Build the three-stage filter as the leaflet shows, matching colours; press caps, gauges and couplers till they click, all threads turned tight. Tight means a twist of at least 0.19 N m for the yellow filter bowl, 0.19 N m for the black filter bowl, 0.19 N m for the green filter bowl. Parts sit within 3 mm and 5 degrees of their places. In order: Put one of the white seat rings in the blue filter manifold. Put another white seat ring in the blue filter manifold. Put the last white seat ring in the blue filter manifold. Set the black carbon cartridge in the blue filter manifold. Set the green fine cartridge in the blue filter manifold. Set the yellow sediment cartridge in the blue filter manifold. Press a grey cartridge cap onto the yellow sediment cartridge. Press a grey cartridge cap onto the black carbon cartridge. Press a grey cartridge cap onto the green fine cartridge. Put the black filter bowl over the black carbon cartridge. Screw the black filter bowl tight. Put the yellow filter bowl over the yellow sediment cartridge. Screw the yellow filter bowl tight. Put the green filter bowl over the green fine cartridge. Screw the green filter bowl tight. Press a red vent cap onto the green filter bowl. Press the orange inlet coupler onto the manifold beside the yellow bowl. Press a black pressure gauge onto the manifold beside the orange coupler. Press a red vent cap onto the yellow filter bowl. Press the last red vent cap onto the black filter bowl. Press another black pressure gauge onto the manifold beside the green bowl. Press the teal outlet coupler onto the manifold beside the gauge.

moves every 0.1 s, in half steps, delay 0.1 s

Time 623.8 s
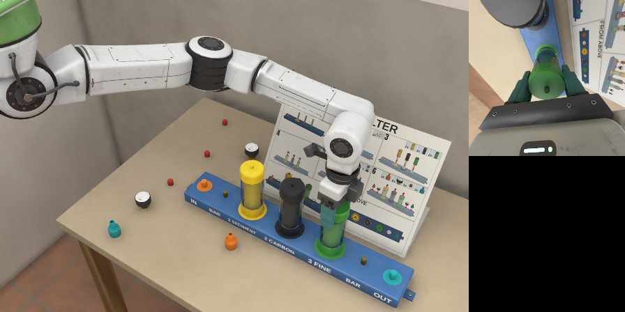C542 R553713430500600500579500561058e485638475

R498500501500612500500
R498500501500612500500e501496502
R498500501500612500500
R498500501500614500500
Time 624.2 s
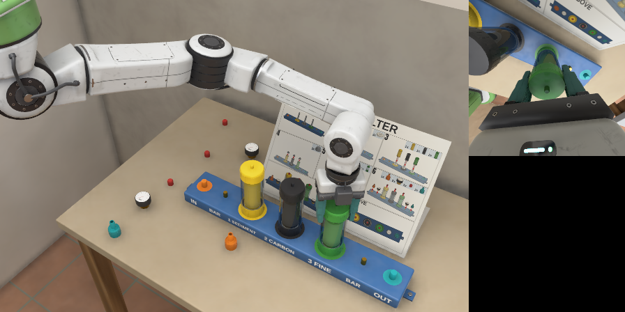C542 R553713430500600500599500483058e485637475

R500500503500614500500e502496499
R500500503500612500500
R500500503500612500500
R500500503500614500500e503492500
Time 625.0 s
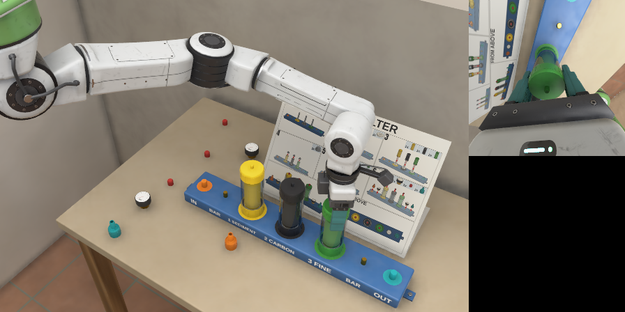C542 R553713430500600500481500402058e486637474

hold
hold
R500498503500500500510
hold
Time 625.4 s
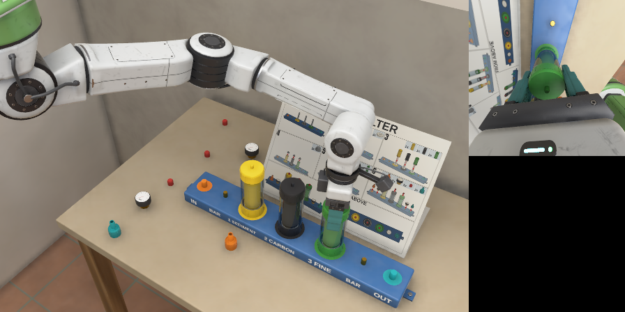C542 R553713430500600500475500403058e486637474

hold
hold
hold
R499500498
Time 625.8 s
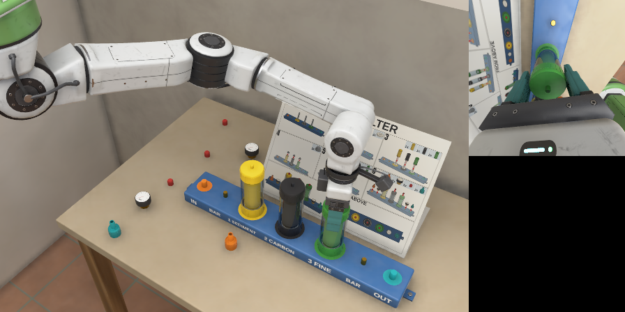C542 R553713431500600500475500403068e486637475

R500500497500492500500
R500500497500456500500e502494499
R500500500500416500500
R500498500500396500500
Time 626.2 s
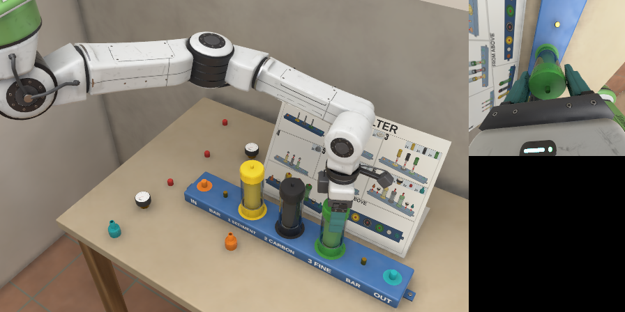C542 R553713431500600500506500400068e486636475

R500498500500392500500e500502500
R499500498500392500500
R500500500500392500500
R500500500500392500500e500502500
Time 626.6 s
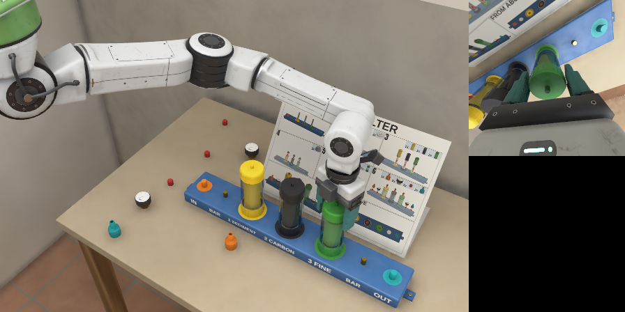C542 R553713430500600499575500434068e485637475

R500498500501392502500
R499498498501392502500
R499500498500400500487e500502500
R500500500500436500500
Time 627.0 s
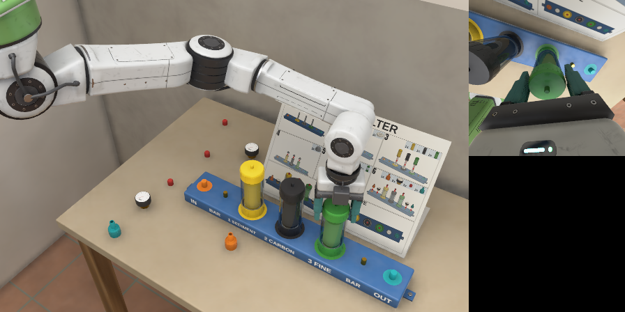C542 R553713430500600500600500505068e485638475

hold
hold
hold
hold
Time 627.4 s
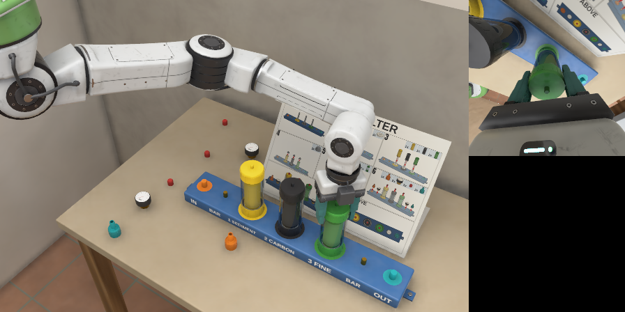C542 R553713430500600500599500516059e485638474

R500498500500508500500
R500500500500546500500
R500500500500588500500e500496500
R500500500500610500500
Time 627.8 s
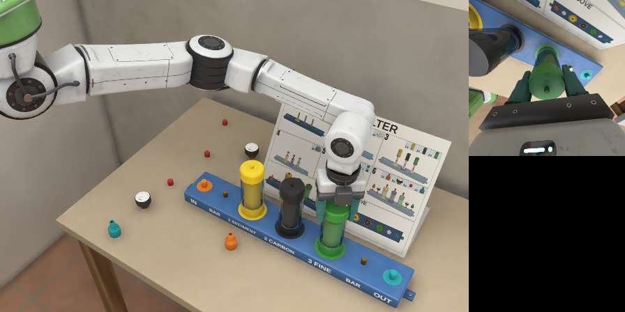C542 R553713430500600500599500483059e486637474

R498500501500614500500
R498500501499614498500e500496503
R498500501499612498500
R500500500500604500500
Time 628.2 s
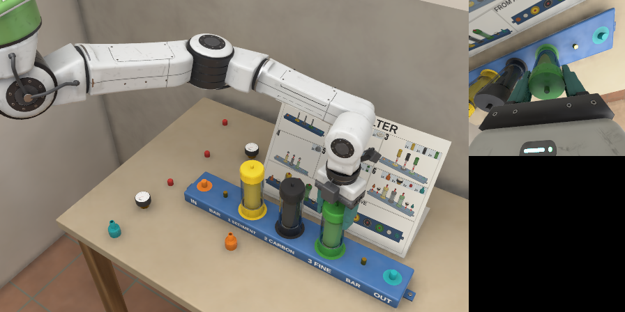C542 R553713430500600500554500416058e486637474

R500500500500590500500e500498500
R498500501500564500500
R498500501500540500500
R498500501500520500500
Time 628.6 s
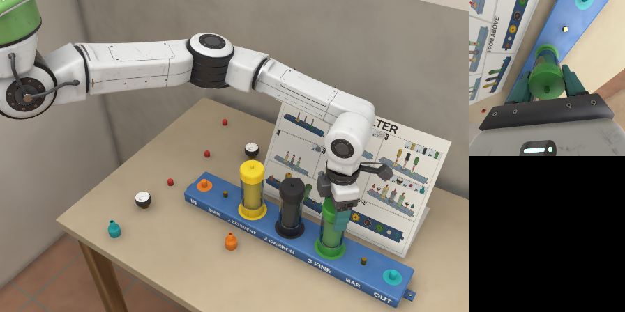C542 R553713430500600500510500400059e486637474

R498500501500510500500
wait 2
R498500501500506500515
hold
R498500501500504500500
hold
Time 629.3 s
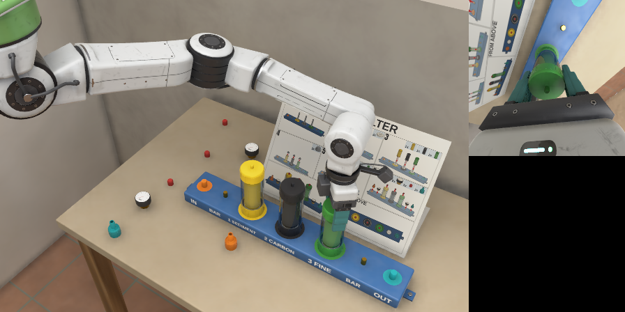C542 R553713430500600500507500400062e486637474

R500498500
hold
hold
hold
